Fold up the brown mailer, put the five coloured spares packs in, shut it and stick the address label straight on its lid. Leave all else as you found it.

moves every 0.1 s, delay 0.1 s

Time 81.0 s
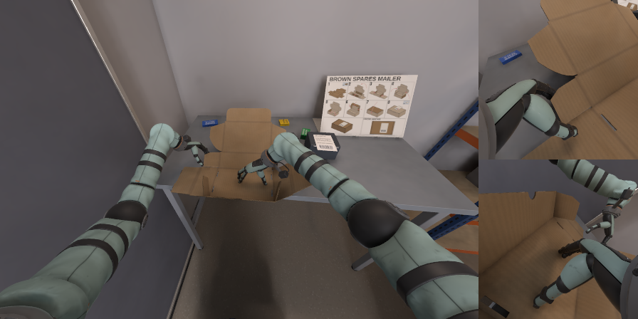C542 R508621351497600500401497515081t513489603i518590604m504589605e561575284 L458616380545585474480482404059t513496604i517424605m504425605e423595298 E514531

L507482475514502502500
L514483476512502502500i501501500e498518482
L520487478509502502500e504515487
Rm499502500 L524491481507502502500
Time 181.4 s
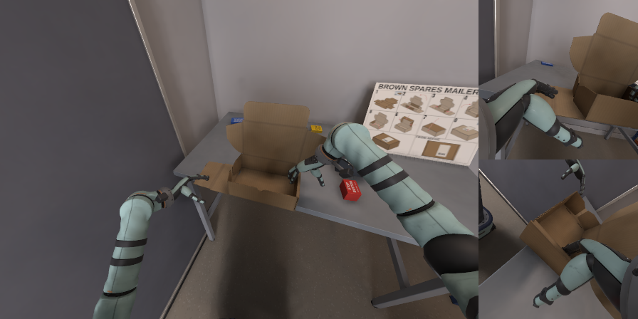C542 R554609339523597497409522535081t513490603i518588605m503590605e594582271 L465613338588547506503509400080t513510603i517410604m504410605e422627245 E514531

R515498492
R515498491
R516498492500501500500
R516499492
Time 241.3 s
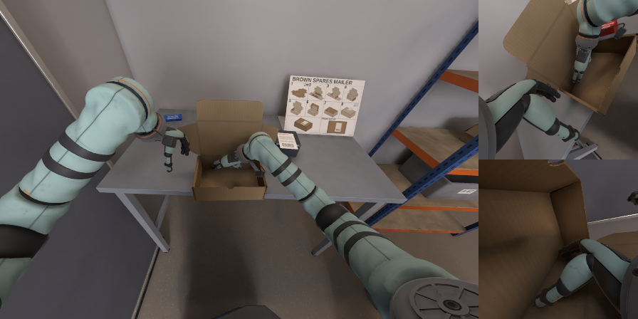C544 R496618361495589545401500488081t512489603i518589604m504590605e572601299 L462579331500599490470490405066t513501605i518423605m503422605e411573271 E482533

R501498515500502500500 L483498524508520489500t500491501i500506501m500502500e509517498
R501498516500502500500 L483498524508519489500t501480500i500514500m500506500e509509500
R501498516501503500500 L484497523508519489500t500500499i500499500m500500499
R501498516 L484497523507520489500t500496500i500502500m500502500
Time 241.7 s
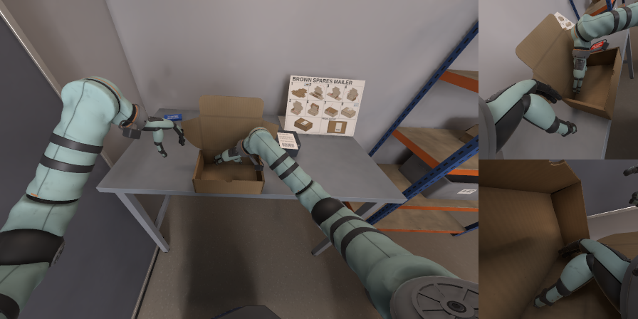C544 R496618368496589545400500491081t513489603i518589604m504590605e569599302 L455579343515599498442507419046t513488606i518432606m503427605e415580270 E482533

R501498516500502500500 L483497524507520490500t499510499i500492499m500497500
R501498516500503500500 L485497523507518490500
R502498515 L492498513505511494500t500506499
R502497512500502500500 Li500498500
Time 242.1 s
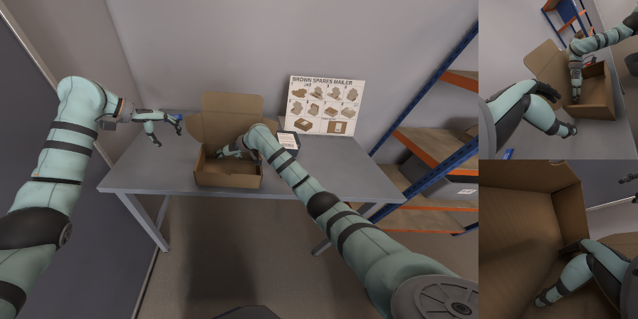C544 R497618376498589545400500495081t513489603i518589604m504590605e565596304 L449578353531595501425525439058t512496605i518425605m503425605e419573274 E482533

R502496496498503501500 L500497498501500500500
R503495479494505501500
R506494473490507501500
R508493474486508502500
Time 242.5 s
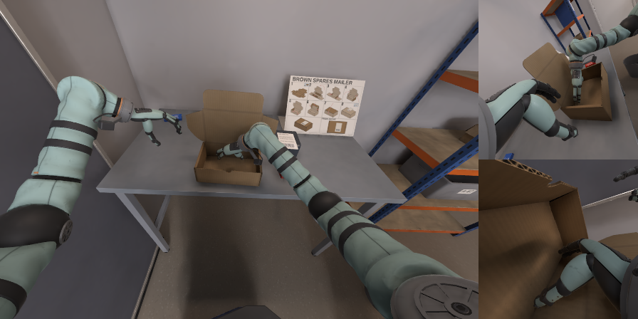C544 R498617372500592539400499501081t513489603i518589604m503590605e566595305 L449578354531595502424526440060t513497604i518424605m503425605e419572275 E482533

R508493475484508502500
R508494477485508502500
R505495485490505501500
hold
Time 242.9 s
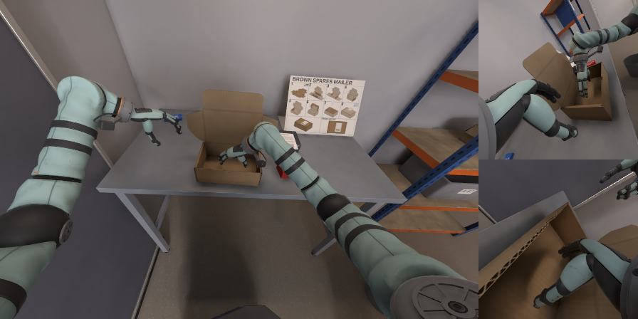C544 R502615362500598519401498513081t512489603i518589604m503590605e572596303 L449578354531595502424526440060t513497604i518424605m503425605e419572275 E482533

hold
hold
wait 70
R499498498
R498498497500500501500 L499499496 B501500499
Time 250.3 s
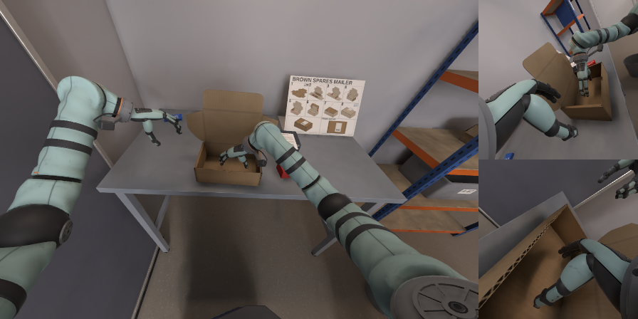C544 R502615362500598517401498513081t512489603i518589604m503590605e573595303 L449578354531595502424526440060t513497604i518424605m503425605e419572275 E482533

R497498496e495504499 L497499494 B502500497
R496499495500499500500 L496498493501499500500 B504499496
R495499493 L495498491 B506499495
R494499492500499500500 L494499489500499500500 B507499493
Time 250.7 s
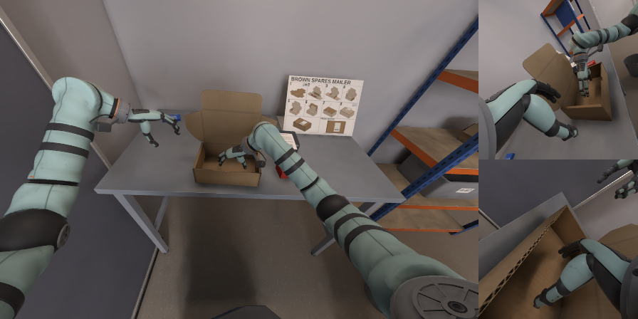C544 R500614360500598517401497513081t512489603i518589604m503590605e572596303 L447578352531595503425526440060t513497604i518424605m503425605e418574273 E482533

R493499491500498500500 L493499487499498500500 B508499491
R492498489500498500500 L492498484500498500500 B509499490
R490498487500498500500 L491499482500498500500 B510499489
R489499486500497500500 L490499481500498500500 B512499488
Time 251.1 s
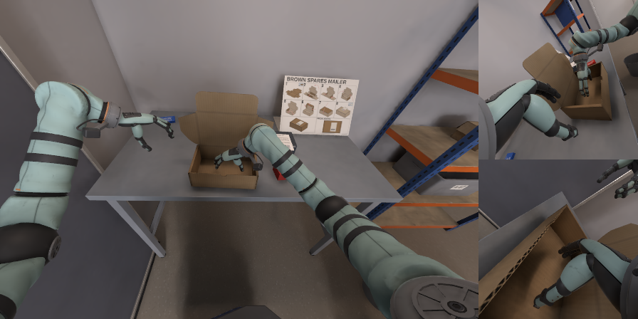C544 R497615356499598517401497510081t512489603i518589604m503590605e571597302 L444578346531595504426526437060t513497604i518424605m503425605e413579269 E482533

R489499485500497500500 L489498480499498500500 B513498487
R488499485500497500500 L489499480499497499500 B514498485
R488498483500497500500 L490499478500497499500e489512486 B514498485
R488498482500497500500 L489499476500497500500e489512485 B515498484
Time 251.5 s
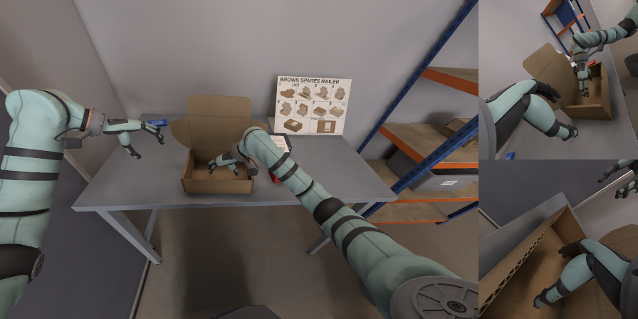C544 R492615350499598518400498506081t512489603i518589604m503590605e569598302 L439578337531595505430526434060t513497604i518424605m503425605e407584262 E482533

R487498481500496500500 L489498474499497500500e487510484 B516498484
R487499481500496500500 L488499475499497500500 B516498483
R487498481500497500500 L488499475499497500500 B516498483
R488498480499497500500 L490498474500497500500 B516498483
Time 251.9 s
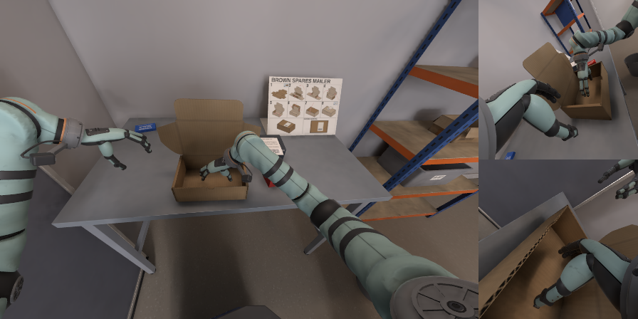C544 R486615342498598518400498500081t512489603i518589604m503590605e567600301 L434578327530595507433526430060t513497604i518424605m503425605e401589254 E482533

R488498480500496500500e491505497 L490498474500497500500 B516498483
R489498480500496501500 L490499474499497499500 B516498483
R489499481500497500500 L491499474499498499500 B516498483
R489499481500497500500 L492499475499498500500 B515498484
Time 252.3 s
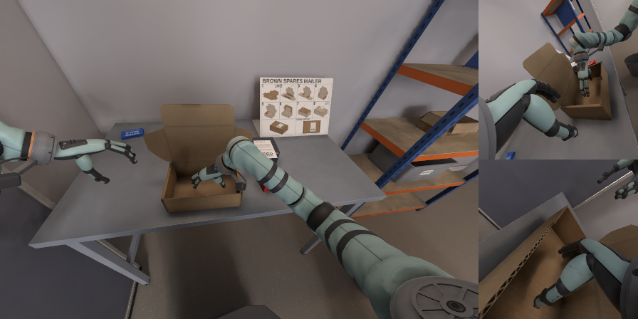C544 R481615333497598518400497495081t512489603i518589604m503590605e565601300 L430578316530595508437526427060t513497604i518424605m503425605e395593244 E482533

R490498482499497500500 L492498477500497500500e492505482 B514498485
R491498482499497500500 L493498477500497500500e494505483 B514498486
R492498483500497500500 L494498478499498500500e493503483 B513498486
R493499485500497500500 L494499480499498500500 B512498487
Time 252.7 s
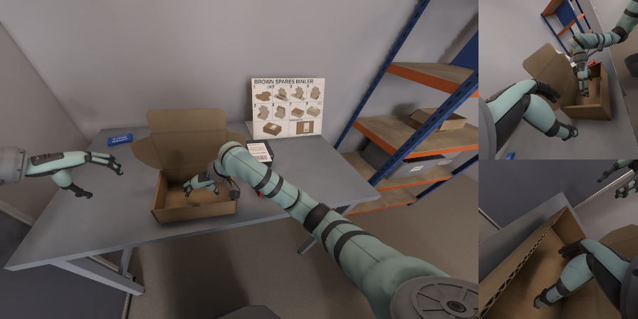C543 R476615326496598517400498491081t512489603i518589604m503590605e562602300 L426578306530595510440526424060t513497604i518424605m503425605e390595235 E482533

R494499486500498501500 L495499482500498500500 B511498488
R495498487500498501500 L496498484500498500500 B510499490
R495498488500498500500 L497498485 B509499491
R495498490500498500500 L497498487500499500500 B508499492
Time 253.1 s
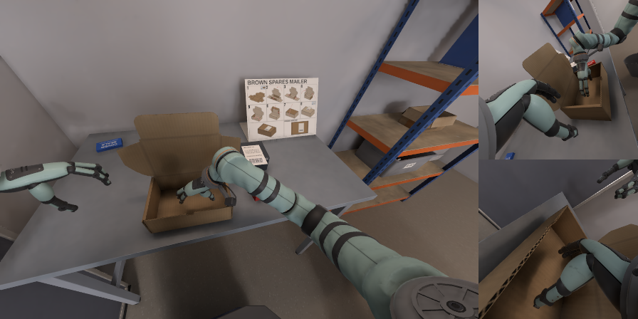C543 R473615320495598517401497487081t512489603i518589604m503590605e560603299 L424578298529595511443526423060t513497604i518424605m503425605e387596228 E482533

R497499492 L498499490 B506499494
R499499494 L499499492499499500500 B504500495
R500498495500499500500 L500498494 B503500496
R500498496
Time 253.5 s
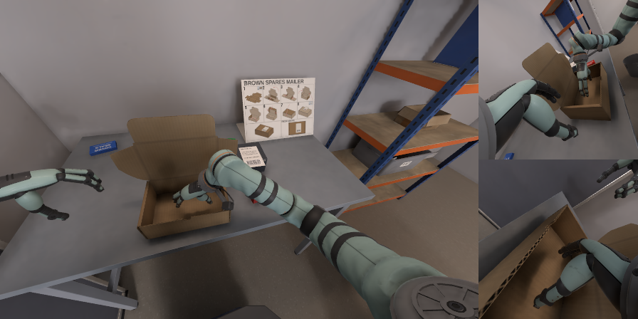C543 R472615317495598517401497486081t512489603i518589604m503590605e559604299 L422578294529595510444526421060t513497604i518424605m503425605e386596224 E482533

L501499498
hold
L501498499
hold
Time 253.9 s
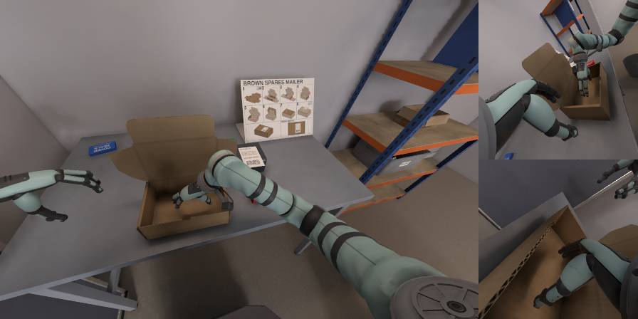C543 R471615317495598517401497485081t512489603i518589604m503590605e559604299 L422578294529595510444526421060t513497604i518424605m503425605e385596224 E482533

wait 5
E504500
E522502
E549505
E571507
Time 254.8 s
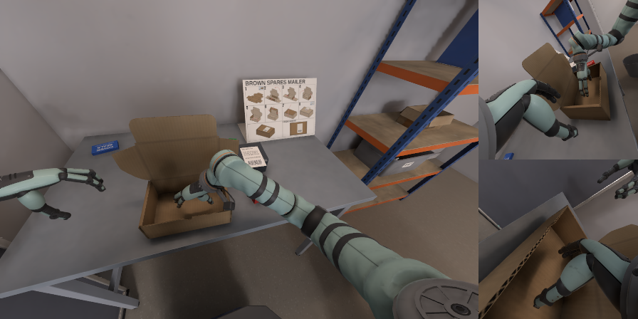C544 R474615317495598517401497488081t512489603i518589604m503590605e561604297 L424578296530595509442526423060t513497604i518424605m503425605e385596227 E483533

E573507
E553505
hold
hold
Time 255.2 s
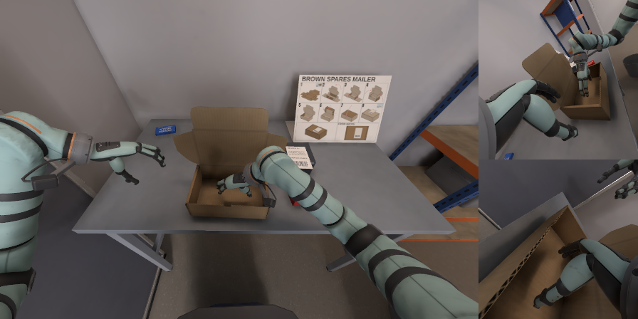C546 R500614322500598518401497516081t512489603i518589604m503590605e578603278 L446577315531595501423526442060t513497604i518424605m503425605e390595259 E499535

hold
hold
hold
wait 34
Rt500510501i500492501m500496500 L507488515499501489500
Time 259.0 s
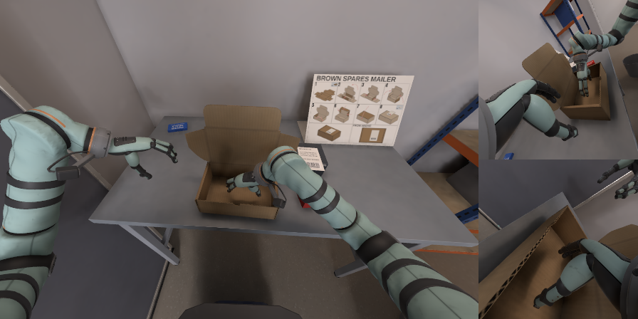C546 R504614322501598518402497519081t512489603i518589604m503590605e580603275 L450577317531595500421526445060t513497604i518424605m503425605e391595263 E502535

Ri500491501m500490500 L514478532497502477500
Rt500510501i500492501m500488500 L517475538497502473500e537509527
Rt500507500i500494500m500494500 L517475538497501473500e540508526
Ri500495500m500495500 L518475537497501473500e541505525
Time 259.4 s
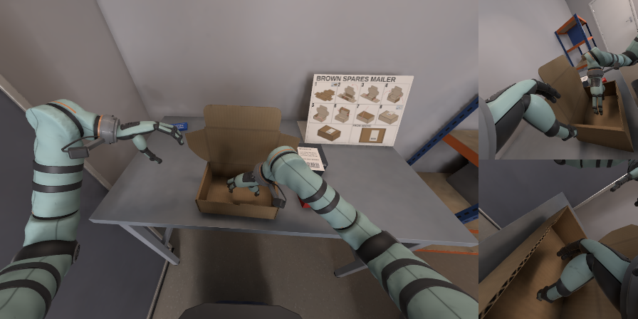C546 R504614322501598518402498519069t513499604i518580605m503581605e580603275 L455570328555583495429544446060t513497604i518424605m503425605e401597271 E502535

R501499498t500506500m500499500 L519476536498501473500
R500503499500501500500t500501500m500497500 L524481531498501477500
R499507499 L529487524499500482500
R499509499500502500500 L531495513500500489500
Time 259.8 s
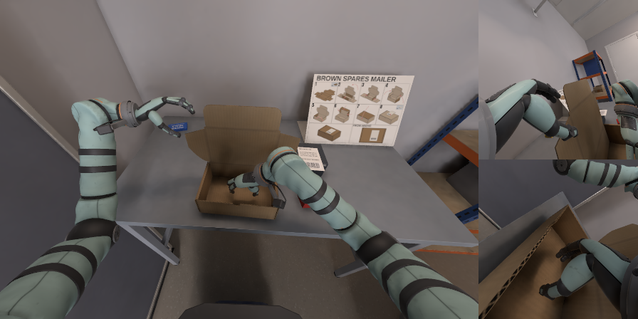C546 R503615322501598517402498520059t513505604i517576605m504577605e580603275 L464560344582556490448566445060t513497604i518424605m503425605e417598281 E502535

R499509499 L531502503502500496500
R499509499501502500500 L528504498505500499500
R499509499 L523503497508500499500e523507499
R500507499500501500500 L514502497512501498500
